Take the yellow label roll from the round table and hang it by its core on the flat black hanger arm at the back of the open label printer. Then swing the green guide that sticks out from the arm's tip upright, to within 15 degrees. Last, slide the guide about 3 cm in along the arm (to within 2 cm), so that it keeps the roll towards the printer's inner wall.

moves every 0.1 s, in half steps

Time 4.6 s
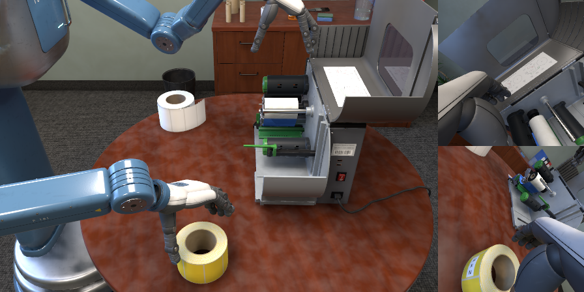C537 R482680404522597489555497583136t521484674i530651675m506653675r482654671l462646646e348613359 L545612522500600501400500506136t521515675i530352677m506351678r482350673l460353646e451621584

R498544501t500505501i500497501m500499500
R499534502t500493498i500502499m500501500
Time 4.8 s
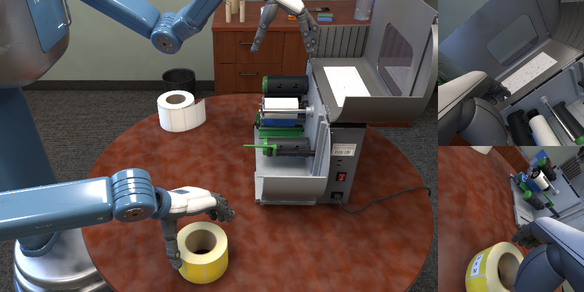C537 R482686404522597490555496584136t521486674i530650675m506653675r482654671l461648645e348615360 L545612522500600501400500506136t521515675i530352677m506351678r482350673l460353646e451621584

R497522503t500495499
R497512503
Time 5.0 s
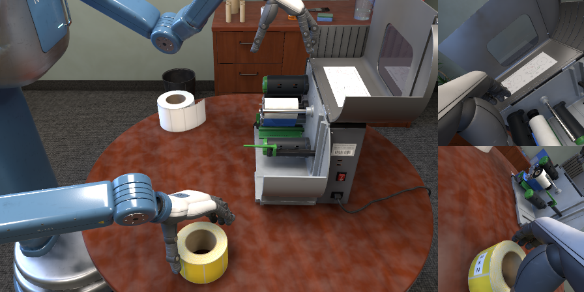C537 R482688404522597489555497584136t521481673i530652675m506654675r482654671l461648645e348617361 L545612522500600501400500506136t521515675i530352677m506351678r482350673l460353646e451621584

Ri500501500
hold
